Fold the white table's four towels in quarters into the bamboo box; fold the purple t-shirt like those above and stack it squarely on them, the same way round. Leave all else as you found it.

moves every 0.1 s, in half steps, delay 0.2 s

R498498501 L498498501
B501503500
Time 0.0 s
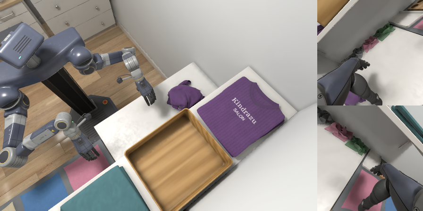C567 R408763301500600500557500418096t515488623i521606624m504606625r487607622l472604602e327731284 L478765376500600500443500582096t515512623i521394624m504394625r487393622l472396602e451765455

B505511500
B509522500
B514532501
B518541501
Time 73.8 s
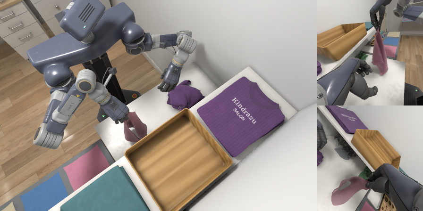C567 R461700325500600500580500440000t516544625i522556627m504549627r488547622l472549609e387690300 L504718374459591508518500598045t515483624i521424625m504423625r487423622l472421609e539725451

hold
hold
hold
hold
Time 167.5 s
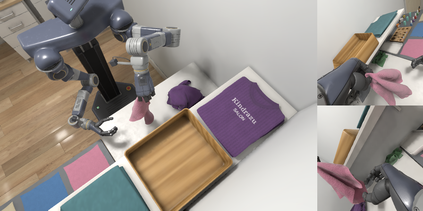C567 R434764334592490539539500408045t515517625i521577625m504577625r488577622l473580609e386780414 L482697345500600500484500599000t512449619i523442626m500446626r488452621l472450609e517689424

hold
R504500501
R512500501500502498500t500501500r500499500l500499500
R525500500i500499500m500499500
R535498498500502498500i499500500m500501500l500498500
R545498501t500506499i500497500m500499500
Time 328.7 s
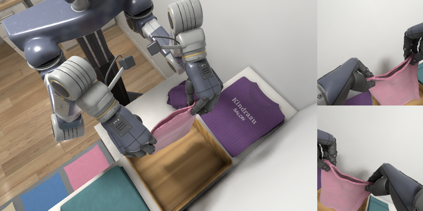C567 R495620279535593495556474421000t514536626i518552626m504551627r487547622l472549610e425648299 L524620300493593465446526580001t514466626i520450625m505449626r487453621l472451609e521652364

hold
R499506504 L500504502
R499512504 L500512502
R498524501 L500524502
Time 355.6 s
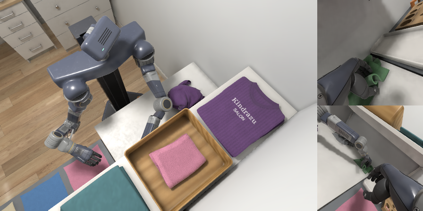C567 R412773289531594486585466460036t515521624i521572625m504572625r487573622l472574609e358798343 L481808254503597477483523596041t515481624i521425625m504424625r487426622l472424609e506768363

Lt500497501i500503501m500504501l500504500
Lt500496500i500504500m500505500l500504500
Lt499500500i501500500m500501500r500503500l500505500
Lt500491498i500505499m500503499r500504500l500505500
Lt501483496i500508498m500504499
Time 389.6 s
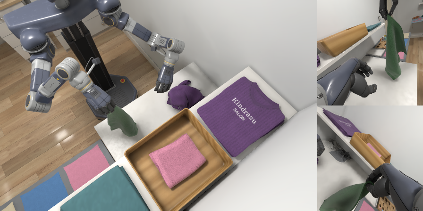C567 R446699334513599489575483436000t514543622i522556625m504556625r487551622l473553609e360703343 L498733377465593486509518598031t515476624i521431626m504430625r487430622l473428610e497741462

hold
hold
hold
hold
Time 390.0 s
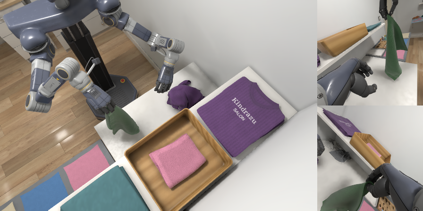C567 R446699334513599489575483436000t514543622i522556625m504556625r487551622l473553609e360703343 L498733377465593486509518598031t515476624i521431626m504430625r487430622l473428610e497741462

hold
hold
hold
hold
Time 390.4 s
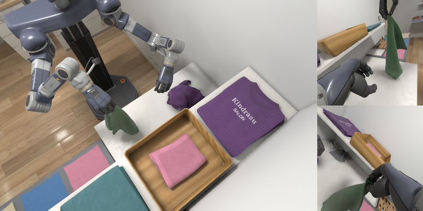C567 R446699334513599489575483436000t514543622i522556625m504556625r487551622l473553609e360703343 L498733377465593486509518598031t515476624i521431626m504430625r487430622l473428610e497741462

hold
hold
hold
hold
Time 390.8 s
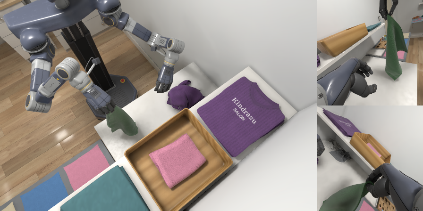C567 R446699334513599489575483436000t514543622i522556625m504556625r487551622l473553609e360703343 L498733377465593486509518598031t515476624i521431626m504430625r487430622l473428610e497741462

hold
hold
hold
hold
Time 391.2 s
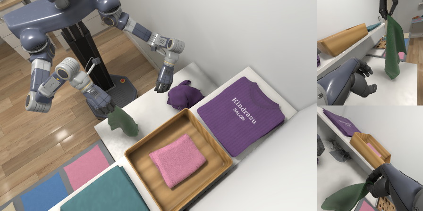C567 R446699334513599489575483436000t514543622i522556625m504556625r487551622l473553609e360703343 L498733377465593486509518598031t515476624i521431626m504430625r487430622l473428610e497741462

hold
hold
hold
hold
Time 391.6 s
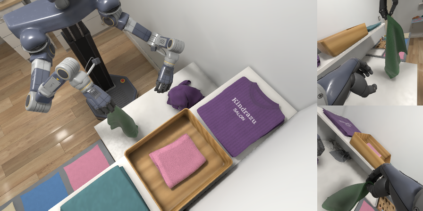C567 R446699334513599489575483436000t514543622i522556625m504556625r487551622l473553609e360703343 L498733377465593486509518598031t515476624i521431626m504430625r487430622l473428610e497741462

hold
hold
hold
hold
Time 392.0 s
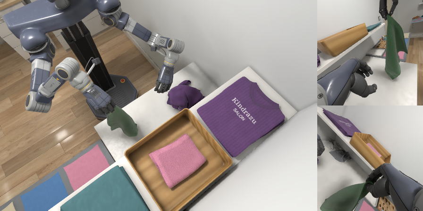C567 R446699334513599489575483436000t514543622i522556625m504556625r487551622l473553609e360703343 L498733377465593486509518598031t515476624i521431626m504430625r487430622l473428610e497741462

hold
hold
hold
hold
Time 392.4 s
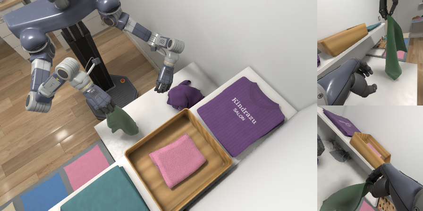C567 R446699334513599489575483436000t514543622i522556625m504556625r487551622l473553609e360703343 L498733377465593486509518598031t515476624i521431626m504430625r487430622l473428610e497741462

hold
hold
hold
hold
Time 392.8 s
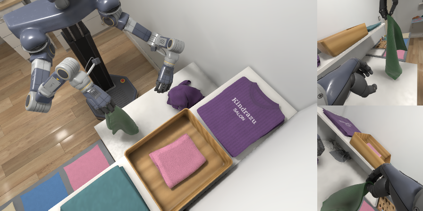C567 R446699334513599489575483436000t514543622i522556625m504556625r487551622l473553609e360703343 L498733377465593486509518598031t515476624i521431626m504430625r487430622l473428610e497741462

hold
hold
L497498503499498504500
L494500507499494506500
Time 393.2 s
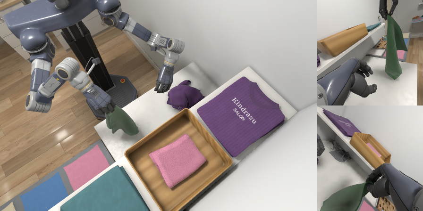C567 R446699334513599489575483436000t514543622i522556625m504556625r487551622l473553609e360703343 L498733377465593486509518598031t515476624i521431626m504430625r487430622l473428610e497741462

L491500512498490510500
L489502518498488516500e491522520
L487504521497484520500
L483504520497482522500
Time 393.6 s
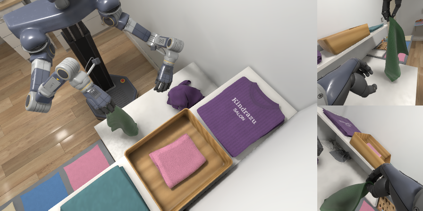C567 R446699334513599489575483436000t514543622i522556625m504556625r487551622l473553609e360703343 L497733379458589482501520598031t515476624i521431626m504430625r487430622l473428610e496745465

L481504520496480524500
L481506518496480524500
L481506518497482522500
L480506516497482522500
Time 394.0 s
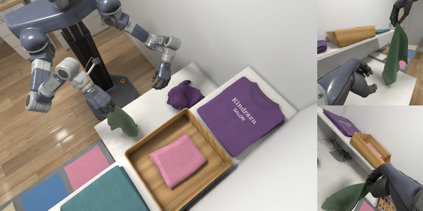C567 R446699334513599489575483436000t514543622i522556625m504556625r487551622l473553609e360703343 L493734383447580473482521596031t515476624i521431626m504430625r487430622l473428610e490754470

L478506513497480522500
L478506513496480524500
L478508513496482524500
L477508511497482522500
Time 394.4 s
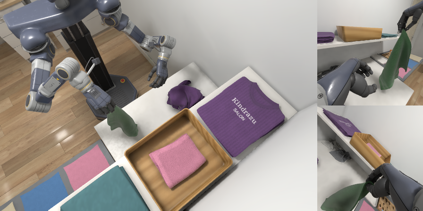C567 R446699334513599489575483436000t514543622i522556625m504556625r487551622l473553609e360703343 L489735385440571463467520592031t515476624i521431626m504430625r487430622l473428610e484760472

L475508508497480522500
L476508506497480522500
L474510506495480521500
L474510504494482523500i500499500r500499500
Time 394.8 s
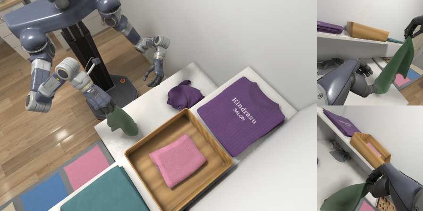C567 R446699334513599489575483436000t514543622i522556625m504556625r487551622l473553609e360703343 L483737386434557450448514584031t515476624i521431626m504430625r487430622l473428610e470769476

L472510504496482524500
L473510502497480522500
L471510499497480522500
L470510497497482522500
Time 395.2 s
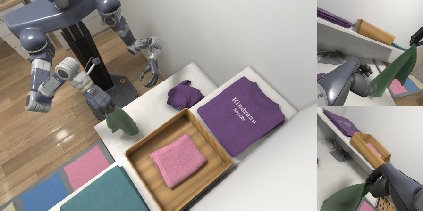C567 R446699334513599489575483436000t514543622i522556625m504556625r487551622l473553609e360703343 L478739386434543438434507575031t515476624i521430626m504430625r487429622l473428610e456775477

L470512497496482524500
L470512495496480524500
L469510492497480522500
L469510492497482522500t500501500m500499500l500499500
